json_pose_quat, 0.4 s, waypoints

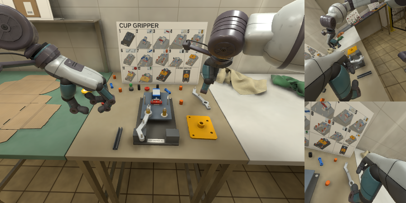R 763 -202 93, 1 2 -100, 90 -44 0, 24, tips 24 28 134, 25 90 136, 9 55 93. L 582 184 114, 0 -1 -100, -17 98 -1, 12, tips 24 -36 133, 26 -81 135, 9 -55 93. Base. Camera 265 3 392, 80 2 -60, 2 -100 0
{"right": {"position": [0.763, -0.202, 0.093], "rotation": [0.008, -0.850, -0.527, -0.010], "gripper": 0.024, "thumb": [0.024, 0.028, 0.134], "index": [0.025, 0.090, 0.136], "middle": [0.009, 0.055, 0.093]}, "left": {"position": [0.582, 0.184, 0.114], "rotation": [0.001, -0.087, 0.996, -0.003], "gripper": 0.012, "thumb": [0.024, -0.036, 0.133], "index": [0.026, -0.081, 0.135], "middle": [0.009, -0.055, 0.093]}, "base": [0.000, 0.000, 0.000]}

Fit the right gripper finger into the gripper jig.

{"right": {"position": [0.776, -0.208, 0.073], "rotation": [0.008, -0.921, -0.389, -0.015], "gripper": 0.015, "thumb": [0.024, 0.031, 0.133], "index": [0.026, 0.081, 0.135], "middle": [0.008, 0.054, 0.093]}, "left": {"position": [0.583, 0.187, 0.114], "rotation": [-0.001, -0.088, 0.996, -0.001], "thumb": [0.024, -0.035, 0.133]}}
